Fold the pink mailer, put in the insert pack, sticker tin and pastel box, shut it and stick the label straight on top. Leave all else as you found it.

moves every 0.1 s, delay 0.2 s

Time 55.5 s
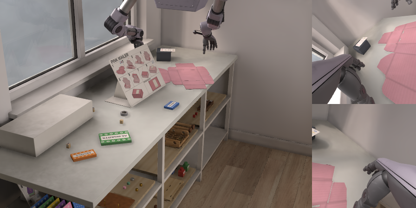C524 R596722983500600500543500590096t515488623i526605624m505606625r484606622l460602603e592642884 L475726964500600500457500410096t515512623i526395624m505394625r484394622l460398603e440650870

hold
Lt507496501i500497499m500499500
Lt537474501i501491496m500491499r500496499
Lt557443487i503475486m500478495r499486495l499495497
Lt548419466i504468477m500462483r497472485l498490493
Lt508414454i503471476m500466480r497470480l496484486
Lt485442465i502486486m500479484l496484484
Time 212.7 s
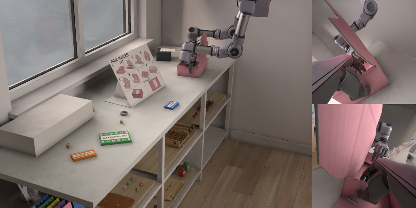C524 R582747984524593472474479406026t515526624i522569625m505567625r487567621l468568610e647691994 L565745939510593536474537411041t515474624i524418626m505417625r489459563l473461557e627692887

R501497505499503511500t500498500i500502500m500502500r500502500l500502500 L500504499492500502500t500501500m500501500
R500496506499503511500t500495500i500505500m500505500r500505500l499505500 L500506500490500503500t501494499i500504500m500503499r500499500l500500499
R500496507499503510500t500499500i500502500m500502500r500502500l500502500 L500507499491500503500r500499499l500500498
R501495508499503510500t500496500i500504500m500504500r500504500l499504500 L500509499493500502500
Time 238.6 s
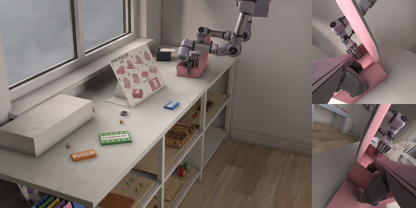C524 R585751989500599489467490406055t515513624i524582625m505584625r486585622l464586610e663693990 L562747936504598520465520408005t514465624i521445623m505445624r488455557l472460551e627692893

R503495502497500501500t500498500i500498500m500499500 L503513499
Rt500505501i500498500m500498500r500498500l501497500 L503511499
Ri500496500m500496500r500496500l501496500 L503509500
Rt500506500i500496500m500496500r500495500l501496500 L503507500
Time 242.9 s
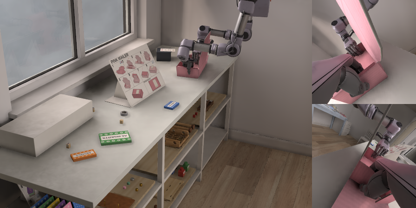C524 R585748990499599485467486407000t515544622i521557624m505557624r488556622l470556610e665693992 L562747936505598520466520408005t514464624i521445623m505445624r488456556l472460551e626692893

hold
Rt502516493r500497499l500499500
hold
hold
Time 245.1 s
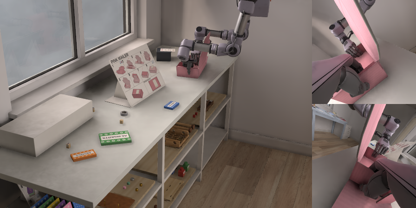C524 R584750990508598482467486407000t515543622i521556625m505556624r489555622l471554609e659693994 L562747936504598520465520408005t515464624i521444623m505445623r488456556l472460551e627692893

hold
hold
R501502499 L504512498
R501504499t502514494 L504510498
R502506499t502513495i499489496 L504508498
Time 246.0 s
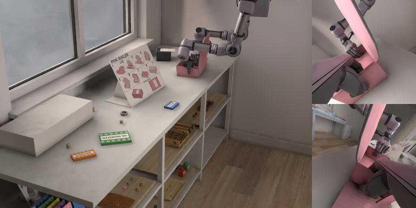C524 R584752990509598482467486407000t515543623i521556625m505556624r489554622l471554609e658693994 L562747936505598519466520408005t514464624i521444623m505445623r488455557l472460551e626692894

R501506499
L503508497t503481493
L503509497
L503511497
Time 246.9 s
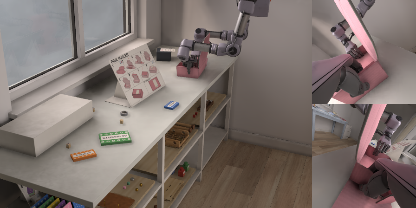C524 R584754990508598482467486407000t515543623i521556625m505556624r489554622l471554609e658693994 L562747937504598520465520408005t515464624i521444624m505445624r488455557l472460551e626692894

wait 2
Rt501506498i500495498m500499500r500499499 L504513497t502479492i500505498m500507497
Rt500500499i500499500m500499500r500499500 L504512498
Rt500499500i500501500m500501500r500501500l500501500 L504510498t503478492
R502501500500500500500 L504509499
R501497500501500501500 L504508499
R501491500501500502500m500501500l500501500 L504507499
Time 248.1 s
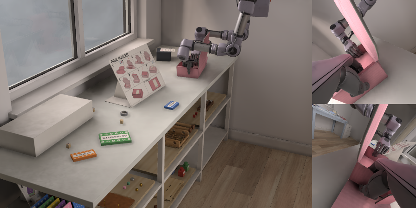C524 R584750990505599484468486406004t515539623i521559625m505559624r488557622l470556609e660693993 L562747936505598520466520408005t515464624i521444623m505445624r488456556l472460551e626692894

R501492501500500502500t500495501m500501501l499506500
R501498501500500501500m500501501
Rt500497501m500501501r500501500
Rt500500501m500499501r500498500l500498500
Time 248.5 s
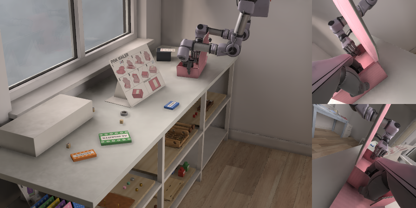C524 R583746990502599484469486406011t515535624i522561625m505560625r488561622l469562609e661693993 L562747936505598520466520408005t515464624i521444623m505445624r488456556l472460551e626692894

Rt500502500m500499500
R501500501t501510497i500496499m500497499
Rt500501500i500498501m500499500
Rt500503499i500499500m500499500r500498500l500498500
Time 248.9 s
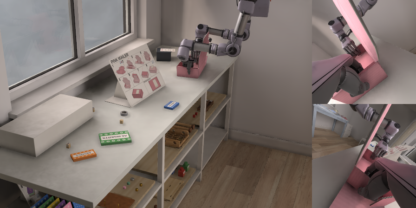C524 R583746990502599484469486406011t515535624i522561625m505560625r488560622l469561609e661693993 L562747936505598520466520408005t515464624i521444623m505445624r488456556l472460551e626692894

Rt500508498i500497499m500497499 L504506501
Rt502518494i499492497m500494498r500498500
Rt502518493i499491497m500494498l500499500
Ri499491497m500494498r500496500l501496500
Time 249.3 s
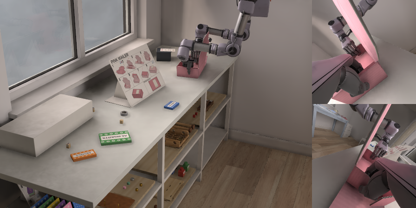C524 R583746990502599484469486406000t516543622i521557624m505557625r488558622l469559609e661693993 L562747936505598520466520408005t515464624i521444623m505445624r488456556l472460551e626692894

Ri499490496m500493497r500496500
Rr500496500l501496500
Rt502515493r500496498
Rr500496498
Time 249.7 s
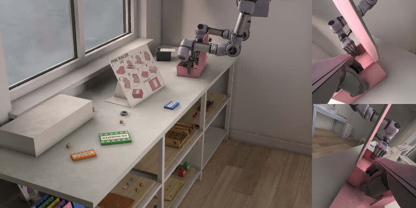C524 R583746990502599484469486406000t515544622i521557624m505556625r489555622l470555609e661693994 L562747936505598520466520408005t515464624i521444623m505445624r488456556l472460551e626692894

hold
hold
R500502500500500498500
R500503501499500497500 L504507501
R499503501499500497500 L504508501
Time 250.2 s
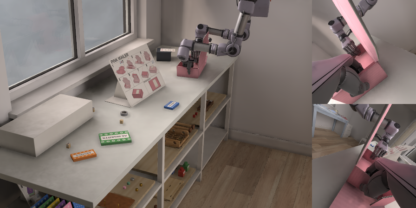C524 R583746990503599484469486406000t515543622i521556624m505556625r489554622l471554609e660693994 L562747936505598520466520408005t514464624i521444623m505445624r488456556l472460551e626692894

R499503501499499497500 L504509501
R499503500499499496500 L504510500
R499504501499500496500 L504512500
R499504501499500497500 L504513500
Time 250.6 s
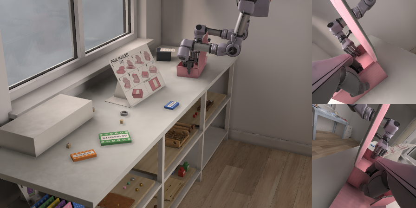C524 R583747990508598483470486406000t515543622i521556624m505556625r489554622l471554609e657693994 L562747936505598520466520408005t515464624i521444623m505445624r488456556l472460551e626691894

R499503501499500497500 L504514499
R499502500t502516493r500498499 L504514499
hold
hold
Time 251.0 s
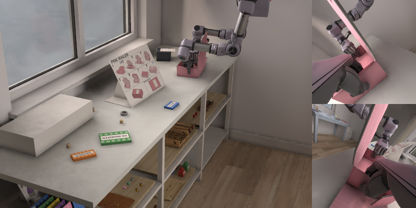C524 R582748991512598481469486406000t516543622i521556624m505556624r489554622l471554609e655692995 L562747937504598520466520408005t515464624i521444623m505445624r488456556l472460551e627691894

hold
R501501500 L504513499500498496500
R501503500 L504511499500497496500
R501504500 L504510499500497496500
R500504500 L504509500500497496500
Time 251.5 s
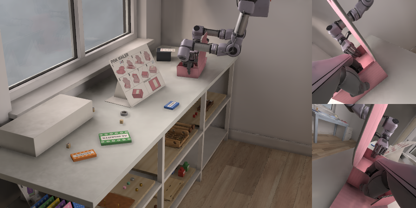C524 R582749991512598482469486406000t516543622i521556624m505556624r489555622l471554609e654692995 L562747937504598520467520408005t515464624i521444623m505445624r488456557l472460551e627692894

L503508500
R501502499 L503507500500497497500
L503508499
L503509499
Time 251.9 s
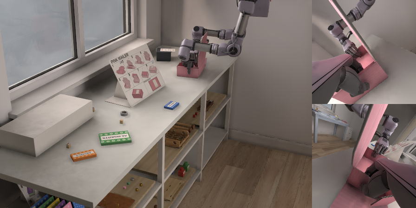C524 R582750991512598482469486406000t515543622i521556624m505556624r489555622l471554609e654692995 L563747937504598519469520407005t514464624i521444623m505445624r488455557l472460551e628692894

L503510499
L503512499
L503513499
L503514499
R501501500
hold
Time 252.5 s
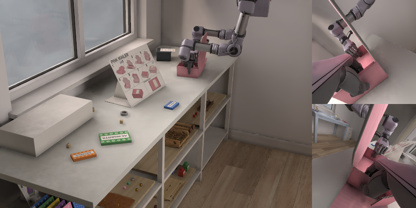C524 R582750991512598482469486406000t515543622i521556624m505556624r489555622l471554609e654692995 L562747937503598520469520407005t515464624i521444623m505445624r488455557l472460551e628692894

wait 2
Lt504472488i499508497m500510495
L503513498499499496500t503474489i499507497m500509495
L503513497t502480492i500504499m500506497
L502513496499498496500t502486495i500502499m500504498r500501499
L502513496499498496500t501495499i500501500m500502500r500501500
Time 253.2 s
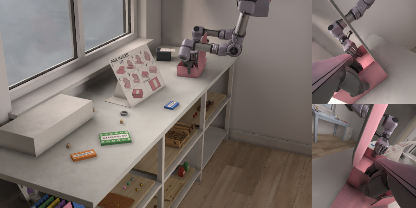C524 R582750991512598482469486406000t515543622i521556624m505556624r489555622l471554609e654692995 L562747937503598519469519407005t515464624i521444623m505445624r488455557l472460551e628692894

Lt500501500i500500499m500501500r500500501
Lm500500499r500500501
Li500499500m500499499r500500501
Lt500501500r500501500
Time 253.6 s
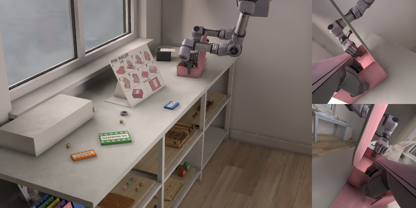C524 R582750991512598482469486406000t515543622i521556624m505556624r489555622l471554609e654692995 L562747937503598519470519407008t515466624i521443623m505444625r488455557l472460551e628692894

Li500499500m500499500r500501500
Lr500500499
Li500501500r500500501
Li500502500r500500501
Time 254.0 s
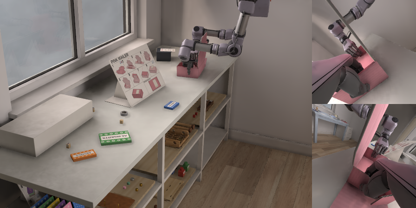C524 R582750991512598482469486406000t515543622i521556624m505556624r489554621l471554609e654692995 L562748937503598520470520407011t514468624i521442623m505442624r488455557l472460551e628692894

Lt501499499
hold
Rt502512495i500494498m500495498r500499500 Li500501500
R501500499t501504498i500498499m500498499 Lt500498500
Rt500499500i500501500m500501500r500501500
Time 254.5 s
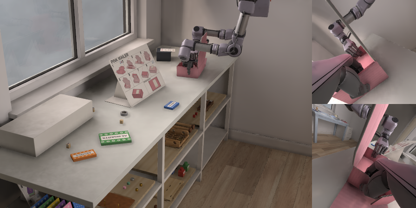C524 R582749991512598482469486406000t516542622i521557624m505556625r489555622l471554609e654692995 L562747937503598520470520407010t515467624i521443624m505442624r488455557l472460551e628692894

R501499499l500501500 L503512496i500502500
hold
R501499499r500501500l500501500 Li500502499
R501499499t500499500i500501500m500502500r500502500l500502500
Rt500494500i501506500m500506500r499506500l499506500
R501499500t500494501i500503500m500503500r500504500l499504500
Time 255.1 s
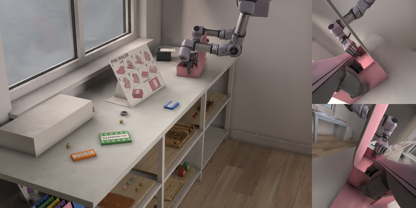C524 R582749991512598482469486406001t515541623i521558624m505557625r488556622l470555609e654692995 L562747937503598520470520407009t515467624i521444624m505442624r488455557l472460551e628692893

R501499500t500492501i500505500m500504500r499506500l499506500
R501498500l499506500
R501498499499500501500t500492501i501507501m500506501r499506500l498507500 Lt500498500i500502499
R501498499498500503500t500496501i500504501m500503501r500503500
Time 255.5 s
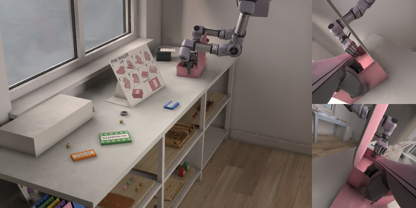C524 R582748991512598482469486406014t515534623i522563624m505562625r488562622l469561609e654692995 L562748937503598520470520407009t515467624i521444623m505442624r488455557l472460551e628692893

R501498499498500504500t500494501i501505501m500505501r500505500l499505500
R501498499498501504500t500497500i500502500m500501500r500502500l500502500
R500497498497501505500t500495500i500505500m500504500r500504500l499504500
R500497499497500505500t500499500i500501500m500501500r500501500l500501500 Lt500498499
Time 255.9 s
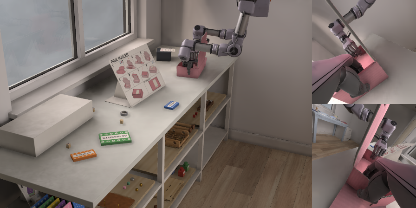C524 R582747990508598479470483406027t515527624i522569626m505567626r487568622l468568609e657693996 L562748937503598520470520407009t515467624i521444623m505442624r488455557l472460551e628692893

R500498499497500504500t500496500i500503500m500504500r500503500l499504500 Li500503499
R501498499497501504500t500498500m500502500r500501500l500502500
R501497499497501504500t500495500i500505500m500505500r500505500l499505500
R501497500497500505500t500498500i500502500m500501500r500502500l500501500
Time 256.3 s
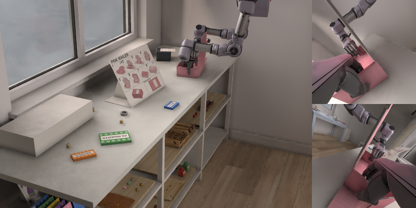C524 R581746990501597475470477407033t515523624i523573625m505571626r487571622l467571609e659693998 L562748937503598520470520407009t515467624i521444623m505442624r488455557l472460551e628692893

R499497500497500505500t500496500i500504500m500504500r500504500l499504500
R500497501496501504500t500498500i500501500m500501500r500501500l500501500
R499497503495501504500t500495500i500504500m500505500r500504500l499504500
R498496506494501505500t500498500i500501500m500501500r500501500l500501500
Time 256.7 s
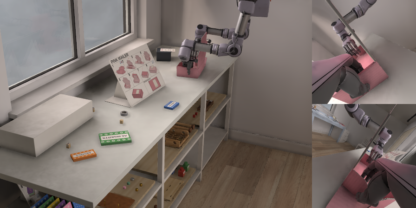C524 R581744990494595471471470409042t515519624i523577625m505575626r487575622l466576609e662693999 L562748937503598520470520407009t515467624i521444623m505442624r488455557l472460551e628692893

R495494512490501506500t500496500i500504500m500504500r500504500l499504500
R492492519485501506500t500499500i500502500m500501500r500502500l500502500 Lr500500502
R489491525482502506500t500495500i500505500m500505500r500505500l499504500
R487492526482502506500t500498500i500502500m500501500r500501500l500501500
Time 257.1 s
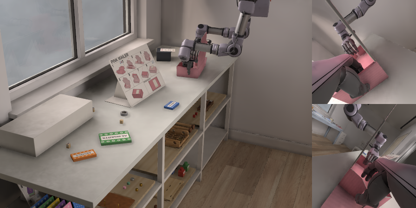C524 R579742993488591461473459413048t515516624i523580626m505578626r486578622l465579609e662691999 L562748937503598520470520407009t515467624i521444623m505442624r488455557l472460551e628692893

R480499521484502505500t500496500i500504500m500504500r500504500l499504500
R475507513487501504500t500494500i501506500m500506500r499506500l499505500
R477512496491500502500t500491500i501509500m500510500r499510500l499506500 Li500503500
R488514481495498499500t500489500i501510500m500511500r499510500l499507499
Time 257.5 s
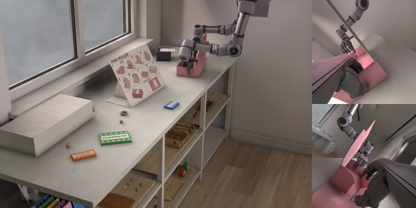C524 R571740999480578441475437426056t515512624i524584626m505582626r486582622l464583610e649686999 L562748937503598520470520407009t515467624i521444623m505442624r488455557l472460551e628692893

R500511469498497497500t500489500i501511500m500511500r499511500l498507498
R504506464t500491500m500508500r499508500l498508497 Li500503499
R502503461501499498500i500503500 Lt500497499
R495501461i500499500 Li500503498
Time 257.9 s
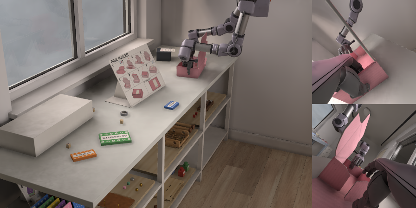C524 R567744993482574435476432430083t515499624i525598626m505596626r485596622l463592608e643686999 L562747937503598520470520407009t515467624i521444624m505442624r488455557l472460551e628692893

R485500467
R480501477
R475501483
R480501488
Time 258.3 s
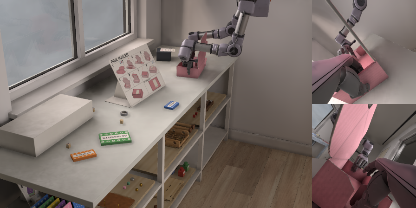C524 R563744979483574435476433430089t515494624i525598626m505598626r485598622l462596606e640688999 L562747937503598520470520407009t515466624i521444623m505442624r488455557l472460551e628692893

R503500503
R528500520t500501500
R536501536500500500500 Lt500497500
R527500541
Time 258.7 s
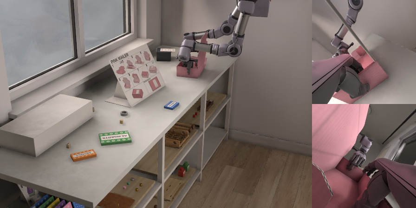C524 R559744977483574435476433430088t515495625i525598626m505598626r485598622l462596606e639687999 L562747936503598520470520407009t515466623i521444623m505442624r488455557l472460551e628692893

R513500529
R507501512
Lr500500501
hold
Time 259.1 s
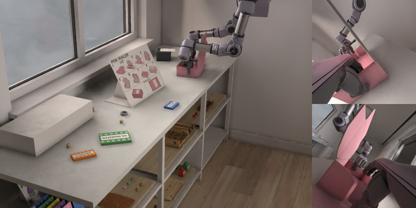C524 R569744991483574435476433430088t515495624i525598626m505598626r485598622l462596606e645687999 L562747937503598520471520407009t515466624i521444623m505442624r488455557l472460551e628692893

R501500500
hold
R502499502t500498500i500501500m500502500r500502500l500501499
R510490511503500500500 Lt501497499i500504499
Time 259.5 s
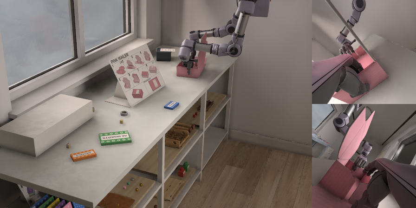C524 R569744990483574435476433430088t515495624i525598626m505598626r485598622l462596606e644687999 L562747937503598520470520407008t515466624i521444623m505442624r488455557l472460551e628692893

R519481521505500500500i500502500r500502500l500502499
R525476527507500500500t500499500m500501499 Li500504498r500501501
R524477529507500500500
R521484532507500499500i500499500
